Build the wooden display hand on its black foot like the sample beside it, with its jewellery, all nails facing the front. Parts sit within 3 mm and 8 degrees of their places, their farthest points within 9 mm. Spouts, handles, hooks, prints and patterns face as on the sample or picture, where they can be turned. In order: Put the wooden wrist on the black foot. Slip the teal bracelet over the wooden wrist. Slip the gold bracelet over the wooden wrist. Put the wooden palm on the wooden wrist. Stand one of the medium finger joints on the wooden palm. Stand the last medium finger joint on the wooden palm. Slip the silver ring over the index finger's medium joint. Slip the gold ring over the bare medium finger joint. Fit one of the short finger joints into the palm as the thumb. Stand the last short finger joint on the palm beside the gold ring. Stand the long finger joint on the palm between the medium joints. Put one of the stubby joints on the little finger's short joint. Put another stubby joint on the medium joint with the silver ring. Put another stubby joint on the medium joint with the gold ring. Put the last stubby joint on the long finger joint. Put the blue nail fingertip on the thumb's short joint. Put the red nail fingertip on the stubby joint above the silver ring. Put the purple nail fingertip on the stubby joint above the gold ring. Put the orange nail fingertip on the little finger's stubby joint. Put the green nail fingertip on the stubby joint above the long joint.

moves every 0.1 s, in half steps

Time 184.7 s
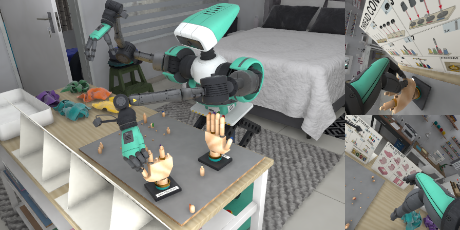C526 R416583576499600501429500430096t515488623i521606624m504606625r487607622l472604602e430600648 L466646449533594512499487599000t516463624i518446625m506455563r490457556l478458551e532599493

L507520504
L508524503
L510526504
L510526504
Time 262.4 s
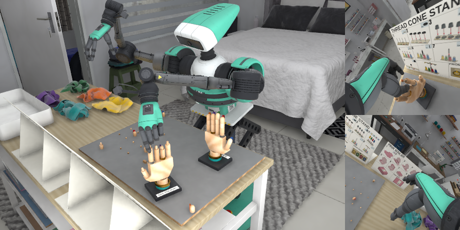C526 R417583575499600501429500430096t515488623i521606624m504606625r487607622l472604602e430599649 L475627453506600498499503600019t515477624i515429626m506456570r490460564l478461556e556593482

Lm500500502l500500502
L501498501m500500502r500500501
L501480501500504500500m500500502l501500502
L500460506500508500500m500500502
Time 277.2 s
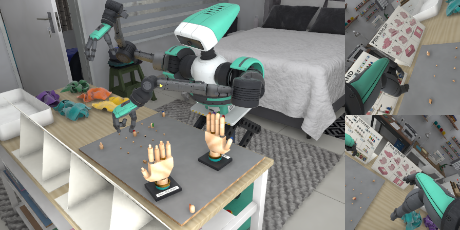C526 R417583575499600501429500430096t515488623i521606624m504606625r487607622l472604602e430599649 L447635497494600503600506502017t515476624i515430626m507457574r490460566l479461560e557599480

L423542573499462499500e413476538
L423544573497462500500e406480547
L423540573497462500500e402488557
L424540574497462500500e402490569
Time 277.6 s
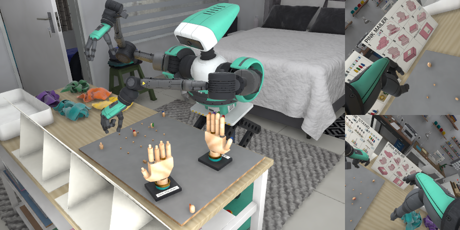C526 R417583575499600501429500430096t515488623i521606624m504606625r487607622l472604602e430599649 L429644514494600501595505532017t515476624i515430626m507457574r490460566l479461560e538595490

L424542574497462500500
L423540573497462500500
L429544565497462500500e410538591
L442554555496464501500e424558586
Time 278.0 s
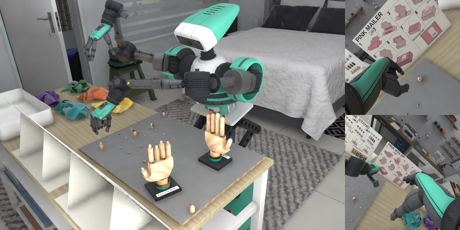C526 R417583576499600501429500430096t515488623i521606624m504606625r487607622l472604602e430599649 L413653528495600498583505555017t515476624i515430626m507457574r490460566l479461560e518599507

L459558538496472501500e450562566
L477552520499482501500e471552539
L493538504e489536514
L499522499e494522503
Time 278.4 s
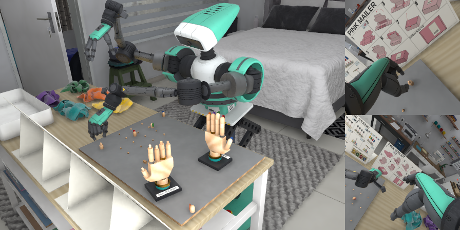C526 R416583575499600501429500430096t515488623i521606624m504606625r487607622l472604602e430599649 L409662531495600496576506564017t515476624i515430626m507457574r490460566l479461560e510610517

Le499512499
hold
L500502500
L500502500500498500500
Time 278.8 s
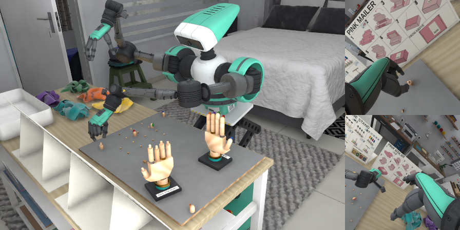C526 R417583576499600501429500430096t515488623i521606624m504606625r487607622l472604602e430599649 L409662531495600496576506564017t515476624i515430626m507457574r490460566l479461560e510612516

hold
hold
L501514499t500495500i500507500
L501526499
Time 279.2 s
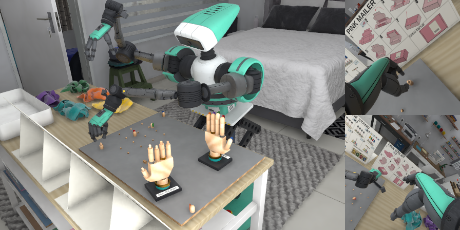C526 R417583576499600501429500430096t515488623i521606624m504606625r487607622l472604602e430599649 L409664531495600496576506565013t515473624i515434626m507457574r490460566l479461560e510612517

L501532499499500499500t500495500i500507500e503524500
L501530499t500496500i501507500e501526501
L500524500t500496500i501507500
L500514500t500496500i501507500
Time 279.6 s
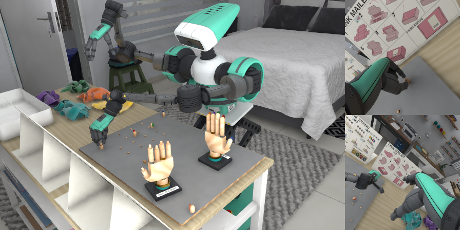C526 R417583575499600501429500430096t515488623i521606624m504606625r487607622l472604602e430599649 L409669531496600496576506565004t515468624i516442626m507457574r490460566l479461560e510617517

L501508501t500496500i501507499
Lt500496500i501506499
Li500502500
L500502500t501496498i501505498
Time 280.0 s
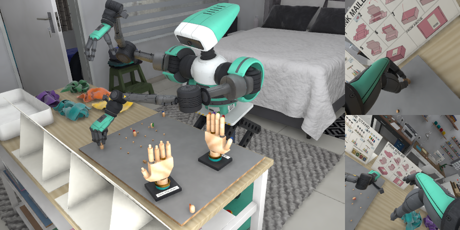C526 R417583576499600501429500430096t515488623i521606624m504606625r487607622l472604602e430599649 L409669531495600496576506565000t515466625i516446626m507457574r490460566l479461560e510618517

Lt501492497i501510496m500500497r500500497l500500498
Lt501491497i502511496l501500497
Lt501490497i502509497m500500497r500500497
Lm500500497r500500497l501499497
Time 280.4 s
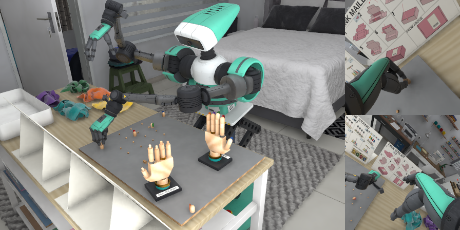C526 R417583575499600501429500430096t515488623i521606624m504606625r487607622l472604602e430599649 L409669531496600496576506565000t515466624i517447626m507457571r490460563l479461557e510618517

Li501509497m500500497r500500497
Lm500500497r500500497l500500498
L500498500500502500500m500500497r500500497l500500498
L500474500500506500500
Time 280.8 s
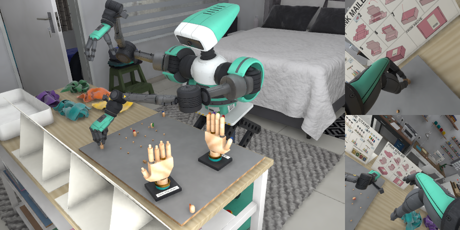C526 R417583576499600501429500430096t515488623i521606624m504606625r487607622l472604602e430599649 L409669531496600496577506564000t515465624i517447626m507457567r490460559l479461554e510617517

L501444499500512500500m500500497r500499498l500499498
L501416499499520499500
L503400497499530499500
L504392490501534499500m500499498r499499499l500499499e517448475
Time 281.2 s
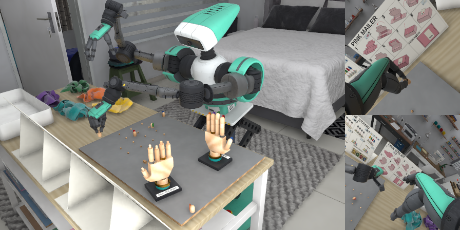C526 R417583576499600501429500430096t515488623i521606624m504606625r487607622l472604602e430599649 L410650531496600496586506550000t515465624i517447626m507456564r490459558l479460552e512611513

L509394480501534499500e523440472
L516400462500534500500e533438465
L524412445500536500500m500499500r500499499l500499499
L534428427500536500500
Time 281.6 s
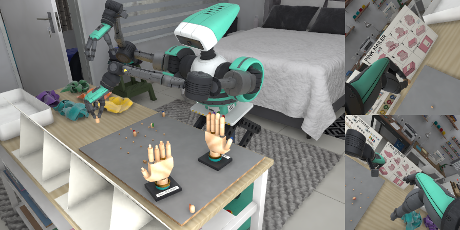C526 R417583576499600501429500430096t515488623i521606624m504606625r487607622l472604602e430599649 L413630522495600497596505527000t515465624i517447626m507455563r490458557l478458551e519600506

L542448414500534497500
L546466404500534497500
L549474404500534500500
L554478404500536500500
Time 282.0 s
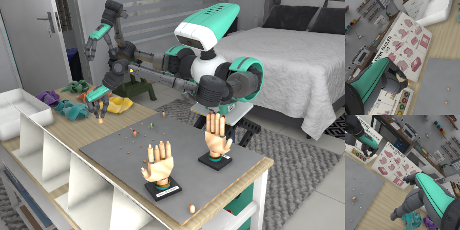C526 R417583575499600501429500430096t515488623i521606624m504606625r487607622l472604602e430599649 L423622503495600498600505503000t515465624i517447626m507455563r490458556l478458551e528602495

L560478407499536499500
L566478410499534499500
L570478417500534500500
L576478423500536500500
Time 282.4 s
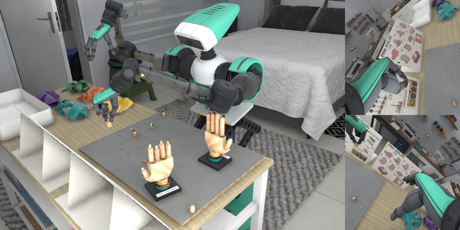C526 R417583575499600501429500430096t515488623i521606624m504606625r487607622l472604602e430599649 L437617485495600499597505477000t515465624i517447626m507455563r490458556l478458551e538604488

L580478427499536499500
L584478431500534497500
L588478436500534497500e535486488
L592478443499536499500e535484488
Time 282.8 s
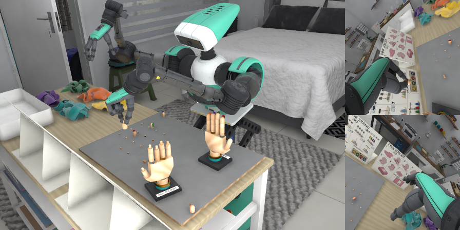C526 R417583575499600501429500430096t515488623i521606624m504606625r487607622l472604602e430599649 L455612470495600500589505454000t515465624i517447626m507455563r490458556l478458551e545604484

L597480447499536499500e534482489
L597486450500536500500e531480489
L594496453501534499500
L577530461500532497500
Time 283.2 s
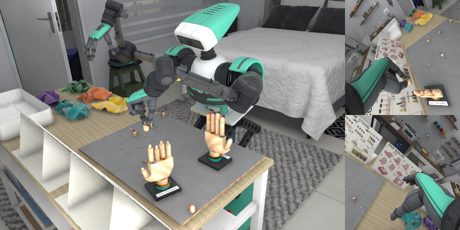C526 R417583576499600501429500430096t515488623i521606624m504606625r487607622l472604602e430599649 L474610460494600501574505433000t515465624i517447626m507455563r490458556l478458551e553602481

L553558474499528499500
L527562487499520499500
L510548496500512497500
L501528501500506497500
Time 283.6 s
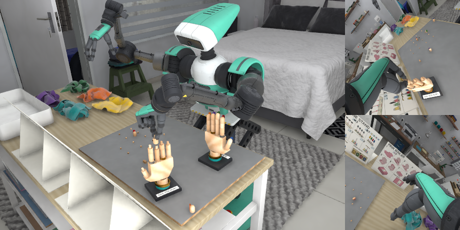C526 R417583575499600501429500430096t515488623i521606624m504606625r487607622l472604602e430599649 L479621457495600502565504424000t515465624i517447626m507455563r490458556l478458551e556607479

L500516503
hold
hold
hold
L501502501501500501500
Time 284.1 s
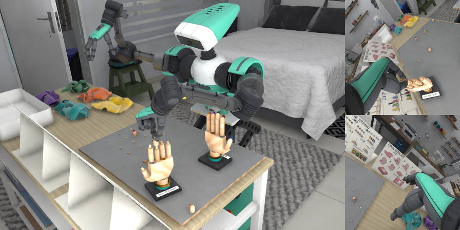C526 R417583575499600501429500430096t515488623i521606624m504606625r487607622l472604602e430599649 L479622457496600502564504424000t515465624i517447626m507455563r490458556l478458551e556608479

L501502504504500501500
L501506504
L501510501
L501512501t502491498r500499499
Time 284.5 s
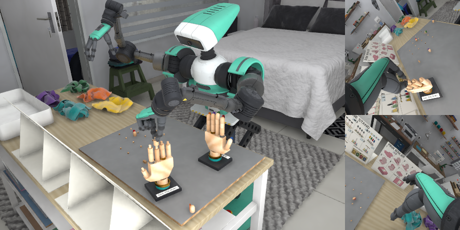C526 R417583575499600501429500430096t515488623i521606624m504606625r487607622l472604602e430599649 L479622458495600504564506424000t515465624i517447626m507455563r490458556l478458551e557609479

L501510501
L501512501
L500516500
L500502500
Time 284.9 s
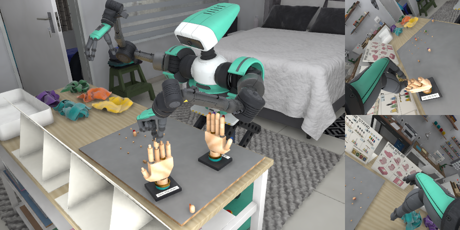C526 R417583576499600501429500430096t515488623i521606624m504606625r487607622l472604602e430599649 L480623458495600503564506424000t515465624i516447626m507455563r490457556l478458551e558610479

hold
hold
hold
hold
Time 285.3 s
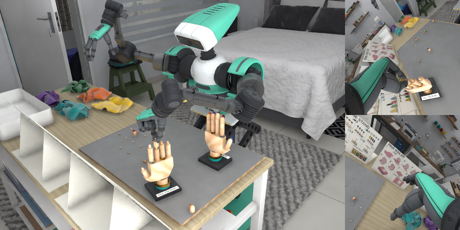C526 R417583575499600501429500430096t515488623i521606624m504606625r487607622l472604602e430599649 L480623458495600503564506424000t515465624i516447626m507455563r490457556l478458551e557610479

hold
L499502496506500500500t502488496i502512495r500500501
L499506493511500500500t503481493i504519492m500500501l500500501
L500512494510500499500t503477491i504522489
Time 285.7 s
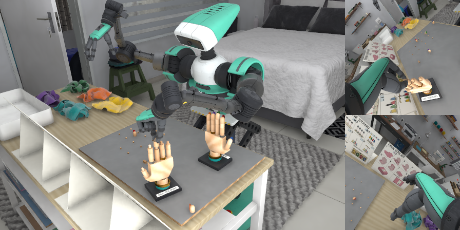C526 R417583576499600501429500430096t515488623i521606624m504606625r487607622l472604602e430599649 L479623458495600507564509424000t516465624i516448626m507455563r490457556l478458551e556610479

L501518499t503476491i505523489
L501524501t503477491i505524489m500500499r500500499
L500528500l501500499
L500532497
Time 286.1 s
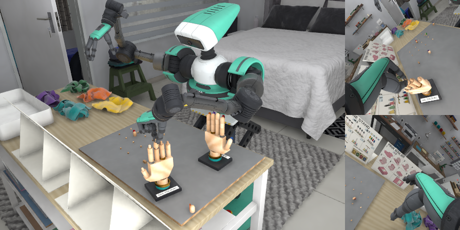C526 R417583576499600501429500430096t515488623i521606624m504606625r487607622l472604602e430599649 L480624458495599509564510424000t515464624i516448626m507455563r490457556l478458551e556610479

L499536496
L499536496
L499534496
L499522496
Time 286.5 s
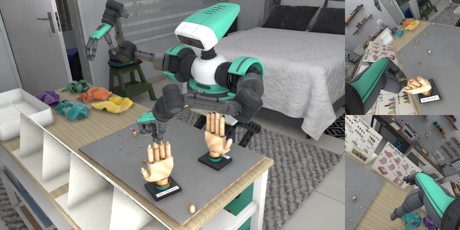C526 R417583576499600500429500430096t515488623i521606624m504606625r487607622l472604602e430599649 L480625458494599509564510424000t515464624i516448626m507455563r490457556l478458551e556611479

L499510496
L497508497
hold
hold
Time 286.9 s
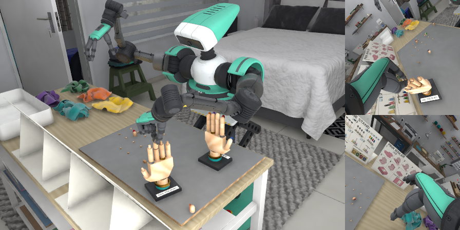C526 R417583576499600501429500430096t515488623i521606624m504606625r487607622l472604602e430599649 L479624457495599509564510424000t515464624i516448626m507455563r490457556l478458551e555610479

hold
L500508497504500496500
L499506496509500492500
L497512497
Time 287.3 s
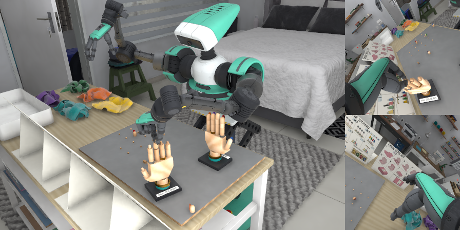C526 R417583576499600501429500430096t515488623i521606624m504606625r487607622l472604602e430599649 L480624457498599512565511424000t515464624i516448626m507455563r490457556l478458551e552609480

L497518500t502477491i505525488
L500526500
L501532499
L500538497
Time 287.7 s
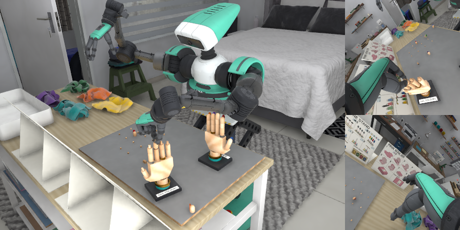C526 R417583576499600501429500430096t515488623i521606624m504606625r487607622l472604602e430599649 L480625458498599513565511424000t514464624i516448626m507455563r490457556l478458551e552610480

L499544496
hold
hold
L499520496
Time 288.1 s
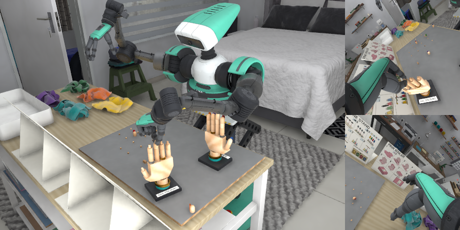C526 R417583576499600501429500430096t515488623i521606624m504606625r487607622l472604602e430599649 L480626458497599512565511424000t514463624i516447626m507455563r490457556l478458551e553610480

L499506496
L497502497
hold
hold
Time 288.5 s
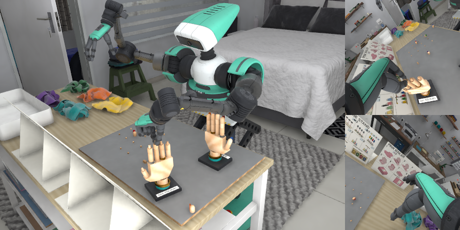C526 R417583575499600501429500430096t515488623i521606624m504606625r487607622l472604602e430599649 L479625457499599513565511425000t514464624i516448626m507455563r490457556l478458551e552610480

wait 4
L501506499
hold
hold
hold
L500504500t502488496i502513495
L500502500t500501500i500501500
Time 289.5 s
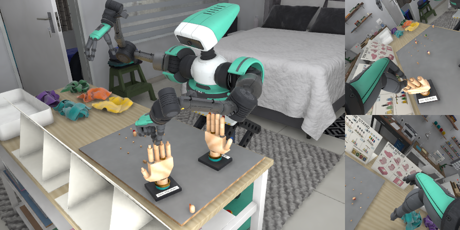C526 R417583576499600501429500430096t515488623i521606624m504606625r487607622l472604602e430599649 L479625457499599513565511425000t514464624i516448626m507455563r490457556l478458551e552610480

Li500499500
L500498500t500501500i500499500
L500478500t500501500i500498500
L500450503501502501500t500501499i499495500
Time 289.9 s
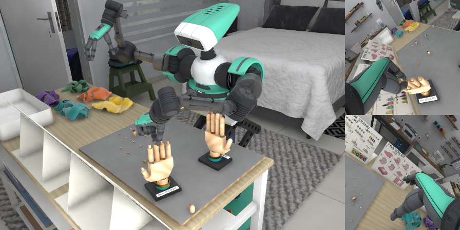C526 R417583575499600501429500430096t515488623i521606624m504606625r487607622l472604602e430599649 L479625457499599513565510425001t514467624i517447626m507455563r490457556l478458551e551608481

L500418508500506503500t501507500i498483500m500501504r500500503l500502503
L500404514499510501500t501513500i498479500m500502507r500501503l500501503
L498418521497508500500t501515500i499479499m500503505r500502507l501502506e462418535
L500442525499506499500t501508500i500491499m500502504r500501504l500501503e483436525
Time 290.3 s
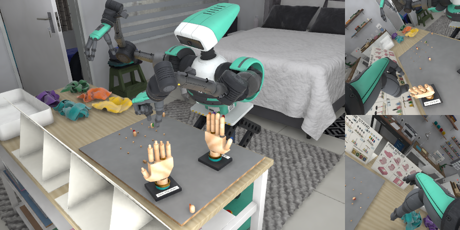C526 R417583575499600501429500430096t515488623i521606624m504606625r487607622l472604602e430599649 L479607459498599513561512422017t515476624i515431626m507457568r490458559l478459553e543595487

L503456523500506500500t500502500m500499505
L501454524500506500500r500500502l500500502
L500448545499506501500e517454509
L498440572499508501500m499500501e548454495
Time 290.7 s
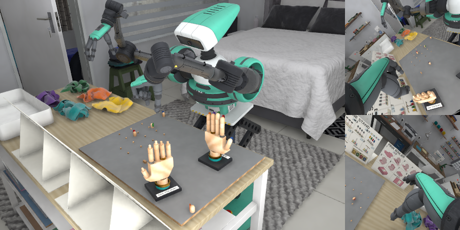C526 R417583575499600501429500430096t515488623i521606624m504606625r487607622l472604602e430599649 L478595465498599511557510419025t515481624i515426625m507456573r490459563l478461557e542586491

L501448595500510500500r500500502l500500502e562470486
L503458609501512501500m500500501e558480485
L501484612501510501500
L499494613501510501500r500501501
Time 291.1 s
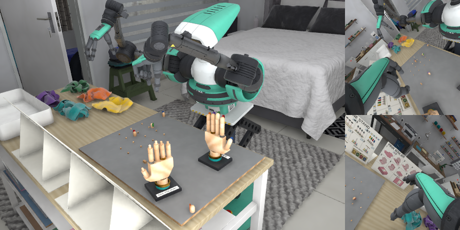C526 R417583576499600501429500430096t515488623i521606624m504606625r487607622l472604602e430599649 L479586486499599511551510414025t515481624i515426625m506456574r490459565l478461559e554582487

L498504615501510501500l501500500
L498506615500510503500
L501508615500510503500e510494499
L501508615499512501500e499500501
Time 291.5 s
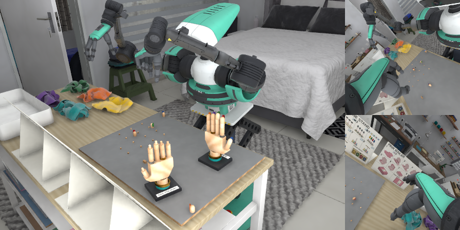C526 R417583575499600501429500430096t515488623i521606624m504606625r487607622l472604602e430599649 L478587509499599510544509411025t515481624i515426625m506456574r490460566l479461559e559582486

L499510616500512500500
L498510615501510501500
L499510613500510503500e472506505
L499512613500510503500
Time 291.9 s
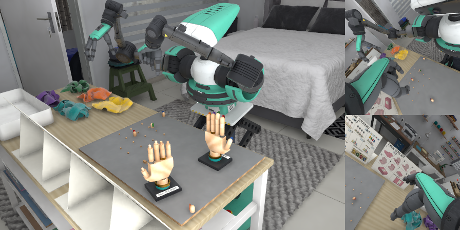C526 R417583575499600501429500430096t515488623i521606624m504606625r487607622l472604602e430599649 L478589533500600509537509408025t515481624i515426625m506456574r490460566l479461559e555583486

L499518613501512501500
L499524610500512500500
L499530607499510501500e467488521
L499536607500510503500e469486522
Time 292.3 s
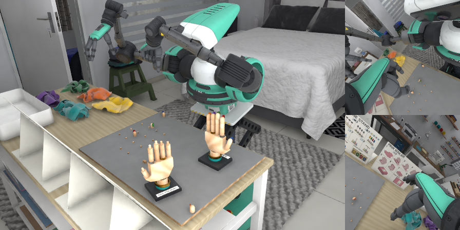C526 R417583575499600501429500430096t515488623i521606624m504606625r487607622l472604602e430599649 L478593556500600508530508405025t515481624i515426625m506456574r490460566l479461559e548582490

L501544603501510501500e464490524
L501552600500510500500e459494527
L501562595500510500500e456502527
L498570589500510503500e456506527
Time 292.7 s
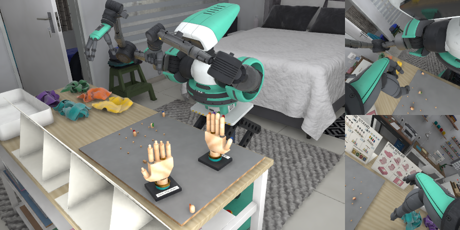C526 R417583576499600501429500430096t515488623i521606624m504606625r487607622l472604602e430599649 L478603577500600507522507403025t515481624i515426625m506456574r490460566l479461559e539581495

L498578581500510503500e457510525
L501584575500510503500e457510528
L502592568500512500500e456520527
L501598561500512500500e456526527
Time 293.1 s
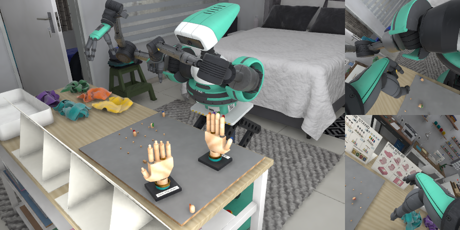C526 R417583576499600501429500430096t515488623i521606624m504606625r487607622l472604602e430599649 L478620593500600507515507401025t515481624i515426625m506456574r490460566l479461559e530584501

L500602551499510501500e460530522
L500604542500510503500e466528520
L503606534500510503500e469532520
L503610528499510501500e469542517
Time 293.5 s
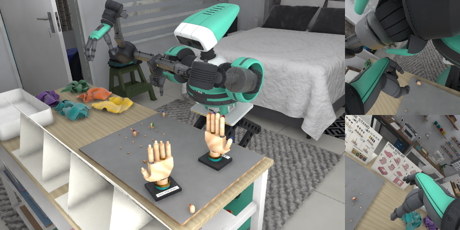C526 R417583576499600501429500430096t515488623i521606624m504606625r487607622l472604602e430599649 L478642602500600506507506400025t515481624i515426625m506456574r490460566l479461559e522591505

L501606521499510501500e470552515
L500600514500510500500e476576504
L500576508501506501500e484578498
L501556504e493564496
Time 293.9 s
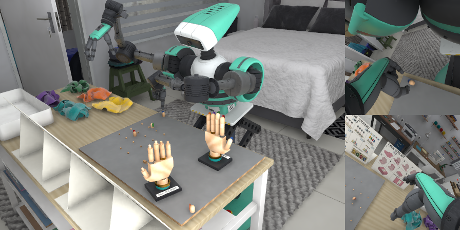C526 R417583576499600501429500430096t515488623i521606624m504606625r487607622l472604602e430599649 L478660606501600505501505400025t515481624i515426625m506456574r490460566l479461559e517606507

L500532503499502501500e497540500
L501516501e499524501
L501506501
hold
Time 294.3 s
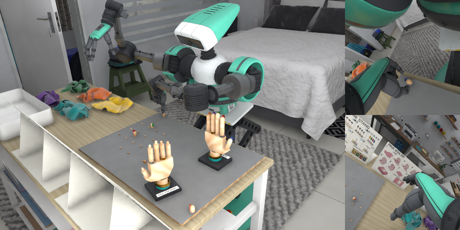C526 R417583576499600501429500430096t515488623i521606624m504606625r487607622l472604602e430599649 L478666606500600505499505400025t515481624i515426625m506456574r490460566l479461559e516612507

hold
hold
L500502500
hold
L500500500
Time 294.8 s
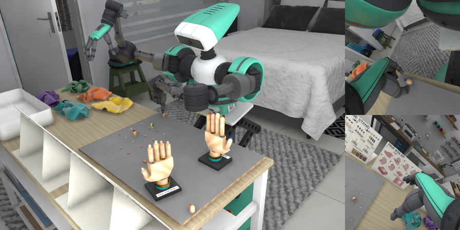C526 R417583576499600501429500430096t515488623i521606624m504606625r487607622l472604602e430599649 L478666606500600505499505400025t515481624i515426625m506456574r490460566l479461559e516612507

hold
hold
hold
L499514501t500496500i500504500
L499526504t500495500i500505500e500524500
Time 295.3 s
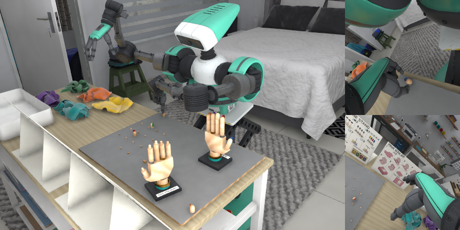C526 R417583576499600501429500430096t515488623i521606624m504606625r487607622l472604602e430599649 L477667606500600505499505400022t515479624i515428625m506456574r490460566l479461559e516612507

L500532503501498499500i500505500e500534500
L500530503t500496500i500505500e501530499
L500524500t500497500i500505500e501524499
L500514500t500496500i500505500e503520500
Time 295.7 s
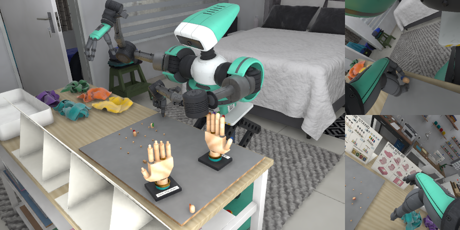C526 R417583576499600501429500430096t515488623i521606624m504606625r487607622l472604602e430599649 L477672606500600505500505400014t515474624i515434626m506456574r490460566l479461559e516619508

L501508501t500496500i500505500
R501500499 L500504497500500500500t500496500i500505500
Lt500496500i500506500
Lt500496500i501506500
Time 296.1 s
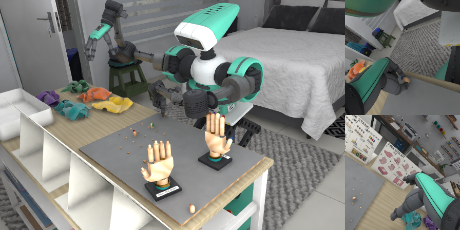C526 R416583576499600501429500430096t515488623i521606624m504606625r487607622l472604602e430599649 L477672606500600505500505400006t515469624i516440626m506456574r490460566l479461559e516619507

Lt500496500i501506500
Lt500499500i500503499
L501502499t500496499i500505498m500500498r500499498l500500498e500490500
Li501504498m500500497r500500497e499480501
